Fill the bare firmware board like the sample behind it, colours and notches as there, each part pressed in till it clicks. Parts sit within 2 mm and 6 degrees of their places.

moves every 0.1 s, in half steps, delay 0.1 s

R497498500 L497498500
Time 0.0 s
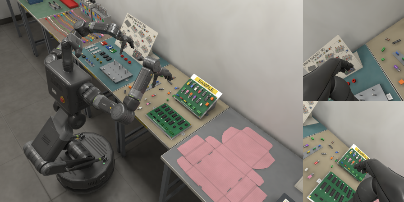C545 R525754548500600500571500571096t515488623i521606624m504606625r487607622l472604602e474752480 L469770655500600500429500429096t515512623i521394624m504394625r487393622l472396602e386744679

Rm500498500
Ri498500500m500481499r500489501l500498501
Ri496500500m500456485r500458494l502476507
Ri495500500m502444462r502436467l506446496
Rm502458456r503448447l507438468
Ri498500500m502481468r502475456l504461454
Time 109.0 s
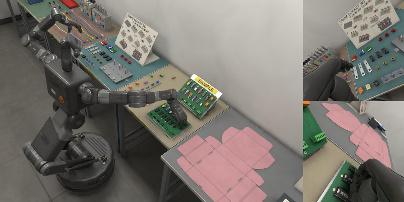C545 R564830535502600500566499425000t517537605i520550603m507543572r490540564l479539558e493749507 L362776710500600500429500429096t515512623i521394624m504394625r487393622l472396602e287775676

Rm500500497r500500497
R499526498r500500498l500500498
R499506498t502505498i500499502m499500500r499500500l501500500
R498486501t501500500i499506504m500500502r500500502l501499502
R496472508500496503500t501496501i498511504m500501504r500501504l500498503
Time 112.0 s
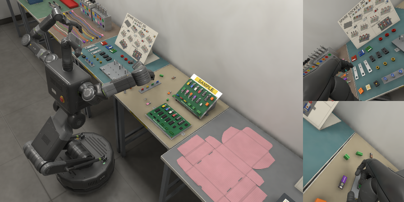C545 R508827635500600500575500566027t516518607i516576608m507544574r490540566l479539560e497743547 L363776711500600500429500429096t515512623i521394624m504394625r487393622l472396602e287775676

R500500497500500500500
hold
hold
R495510507
R491524515500498500500
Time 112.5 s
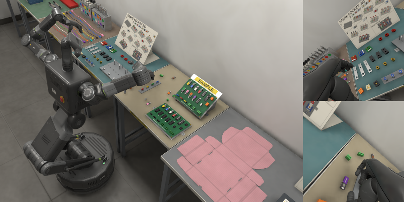C545 R508828636500600500575500566027t516518607i516576608m507544574r490540566l479539560e497744548 L363776711500600500429500429096t515512623i521394624m504394625r487393622l472396602e287775676

R491532515
R495530509
R498522501
R500512497
R500504497
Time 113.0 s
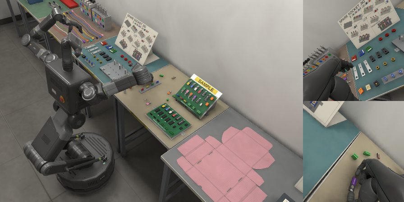C545 R506835639500600499574500567027t516518607i516576608m507544574r490540566l479539560e497747553 L363776711500600500429500429096t515512623i521394624m504394625r487393622l472396602e287775676

hold
hold
Rt500503500i500497500
Rt501505500i501495500
Ri501495500
Ri501495500
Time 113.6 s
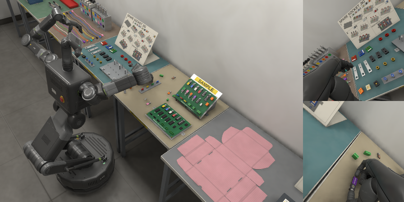C545 R506835639500600500574500567022t517521607i517573608m507544574r490540566l479539560e498747553 L363776711500600500429500429096t515512623i521394624m504394625r487393622l472396602e287775676

Ri500495500
Rt499499499i500498499l500500499
Rt500503499i501496498m500500497r500501498l500500498
Rt500507498i501493497r500500497l501500497
Rm500500497r500500497
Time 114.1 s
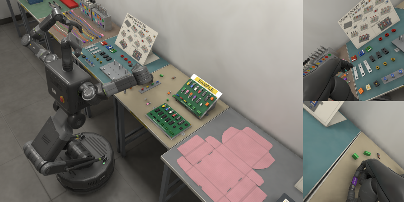C545 R506835639500600500574500567020t517522606i517569607m507544573r490540565l478539559e498747553 L363776711500600500429500429096t515512623i521394624m504394625r487393622l472396602e287775676

Rt501509497i501491497m500500497r500500497l501501497
Rm500500497r500500497
Rm500500497r500500497l500500498
Rm500500497r500500497l500500498
hold
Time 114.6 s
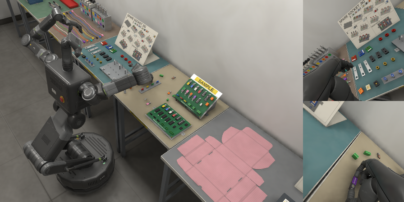C545 R506835639500600500574500567020t517523607i517570608m507544568r490540560l479540555e498747553 L363776711500600500429500429096t515512623i521394624m504394625r487393622l472396602e287775676

Rm500500497r500501497l500501498
hold
Rm500500497l500501498
R502500496m500501498r499501499
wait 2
Rr500501499
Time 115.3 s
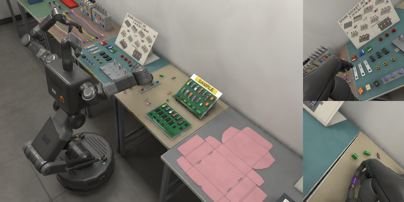C545 R506835638500600500574500567020t518523606i517570608m507545563r490542557l478541552e498747553 L363776711500600500429500429096t515512623i521394624m504394625r487393622l472396602e287775676

hold
R500496497
R500488497
R501472494e502498483
R502452490e505500468
R514446466e505494442
R526452430e502490413
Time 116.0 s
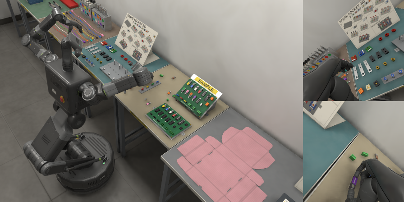C545 R506830638500600500574500567020t518523607i517570608m507545563r490542556l478541551e498747550 L363776711500600500429500429096t515512623i521394624m504394625r487393622l472396602e287775676

R538468397500502500500e499496388
R542486381e493506377
R546496375
R546500375500502500500
R547498377
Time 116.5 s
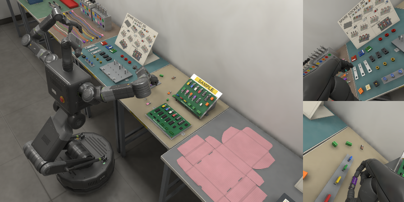C545 R516823613500600500575500566020t518523607i517570608m507545563r490542556l478541551e497748522 L363776711500600500429500429096t515512623i521394624m504394625r487393622l472396602e287775676

R546500375498502501500
R546500375498502501500
R546500375
R547500377499502498500
R545500378e440642430
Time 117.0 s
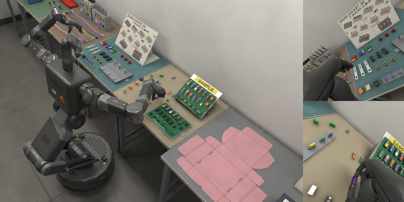C545 R528823582500600501576500565020t518523607i517570608m507545563r490542556l478541551e488768490 L363776710500600500429500429096t515512623i521394624m504394625r487393622l472396602e287775676

R545500378498502501500e442622454
R547500374
R544502382497502500500t499508497i502490496r500501500
R537502400497502500500
R531510424
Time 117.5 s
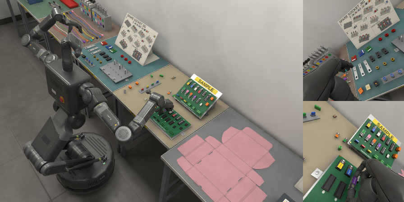C545 R539824552500600501576499565020t517523607i517570608m507545563r490542556l478541551e473798478 L363776710500600500429500429096t515512623i521394624m504394625r487393622l472396602e287775676

R519520451497502500500
R511520476
hold
R502500499
hold
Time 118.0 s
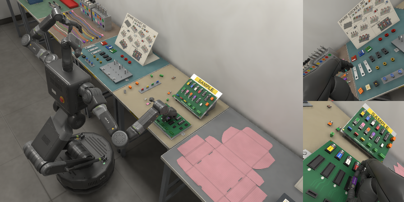C545 R544827540500600500577500564020t517523607i517570608m507545563r490543556l478541551e469804477 L363776710500600500429500429096t515512623i521394624m504394625r487393622l472396602e287775676

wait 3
R501498504
hold
hold
R501500502
hold
hold
R500502503500498500500
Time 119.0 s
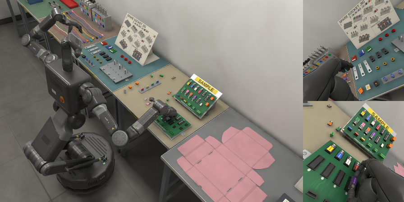C545 R544827540500600500577500564020t517523607i517570608m507545563r490543556l478541551e470803477 L363776710500600500429500429096t515512623i521394624m504394625r487393622l472396602e287775676

R498506504
R500508503500498500500
R501508502
R501506502
R501506502
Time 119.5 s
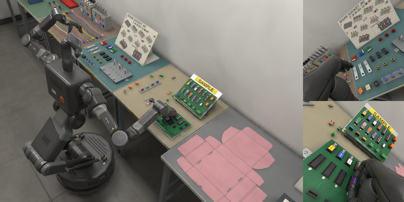C545 R544829540500600500576500565020t517523607i517570608m507545563r490543556l478541551e469804477 L363776710500600500429500429096t515512623i521394624m504394625r487393622l472396602e287775676

hold
hold
hold
Rt500504499i501495499
Rt500501500i500499500
Rt500499500i500501500
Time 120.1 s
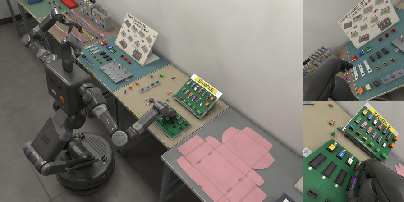C545 R544830540500600500576500565020t517523607i517570608m507545563r490543556l478541551e469804477 L363776710500600500429500429096t515512623i521394624m504394625r487393622l472396602e287775676

Rt500498500i500502500
Rt500497500i500503500
hold
hold
Ri499501500m500499505r500498503l500499502
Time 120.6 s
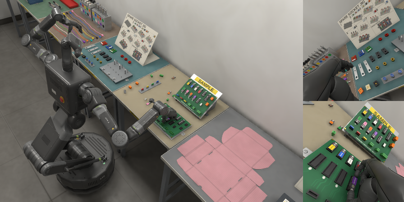C545 R544830541500600500576500565025t517520607i517573608m507545563r490543556l478541551e469804477 L363776710500600500429500429096t515512623i521394624m504394625r487393622l472396602e287775676

R498494501m500498507r500499503l500498505
R498488501m500498508r500498507l500499504
R500486500t500507500i500494500m500500507r500499508l501499506
Rt501512500i502488500r500499506
Rt500503499i500498499
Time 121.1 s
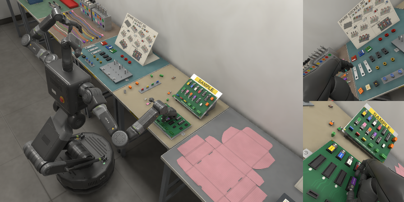C545 R544828540500600500576500565022t517520607i516572608m507543572r490541563l478540556e470804477 L363776710500600500429500429096t515512623i521394624m504394625r487393622l472396602e287775676

R500498500t500504498i500497498m500500499r500500499l500500499
Rt500498500i500496500m499500500r500499500l500500501
Rt500505500i500496500r500500501l500500501
Rt500502501i500496501m500500501r500500501
Rt500504500i500498500
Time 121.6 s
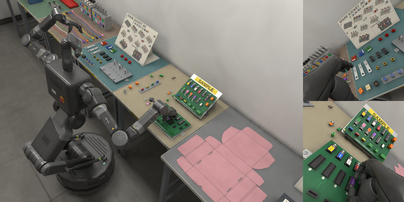C545 R544828540500600500576500565011t517527607i518563608m506543573r490540566l479539559e470804477 L363776710500600500429500429096t515512623i521394624m504394625r487393622l472396602e287775676

hold
Rt500500499i500498499l500500499
Rt501503498i501494498m500500498r500500497l500500498
Rt500499500i500499500m500500501r499500500l501500500
Rt500503499i500498499m500500499r500500499l501500500
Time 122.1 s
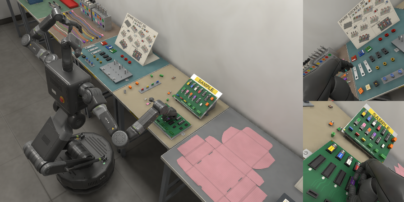C545 R544828540500600500576500565004t518532605i518559607m507543573r490540565l478539559e470804477 L363776710500600500429500429096t515512623i521394624m504394625r487393622l472396602e287775676

Rt500500501i500503501m500500501r500500501l500500501
R502498499i500502501r500500501
hold
R502500499
R500504500
R500512500
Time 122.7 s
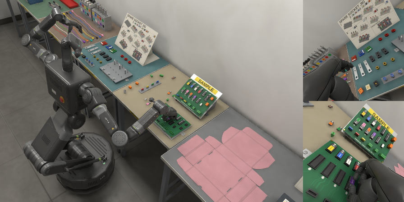C545 R544828540500600500576500565005t518533606i518561608m507543574r490540566l478539560e470804477 L363776710500600500429500429096t515512623i521394624m504394625r487393622l472396602e287775676

R500522500
R500528500
R500538500i499501501e492504496
R500540500t500499501
R500540500
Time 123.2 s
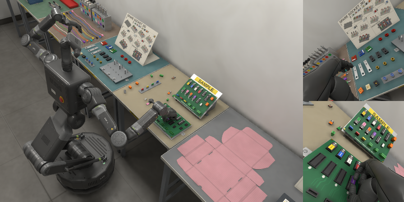C545 R544829540502600501576498565004t517533605i518561606m507543574r490540566l478539560e469805476 L362776710500600500429500429096t515512623i521394624m504394625r487393622l472396602e287775676

Ri499502502
Rt501503501i500498501m500500499r500500499l501500499
Rt501506499i500495499m500500497r500500497l501500497
R500534500t501507499i501494499m500500498r500500498l501500498
R499512498t501503501i500498501
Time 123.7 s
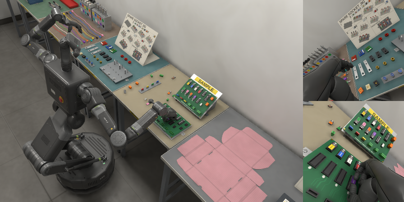C545 R544830540502600501576498565001t517535603i519559604m507543572r490540564l479539558e469804476 L363776710500600500429500429096t515512623i521394624m504394625r487393622l472396602e287775677

R494488499t500496503i499504503m500500501r500500501l500500501
R488472504498492504500t500490505i499507504m500500502r500500502l500500502
R481464515500484500500t500491503i499507503
R462474536500464500500m500500502
R446488557500446500500
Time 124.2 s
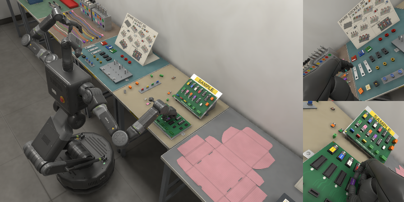C545 R542825542500600500571500570010t517529607i518565608m507543573r490540566l479539559e470803477 L363775710500600500429500429096t515512623i521394624m504394625r487393622l472396602e286775676

R433496570500434500500
R428498574500432500500
R425500576500428500500e526462507
R425500576500428500500e532452510
R425500576500428503500e539438517
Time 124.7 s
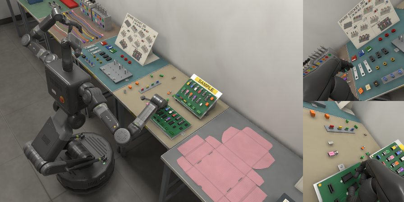C545 R524825559501600500520500598011t518528607i518566608m507543574r490540566l479539559e475796479 L363776710500600500429500429096t515512623i521394624m504394625r487393622l472396602e287775676

R425496576501428502500e547416526
R424500575501426502500
R426500573501428502500e553358552
R428498574500428500500e552352576
R425500576500428500500
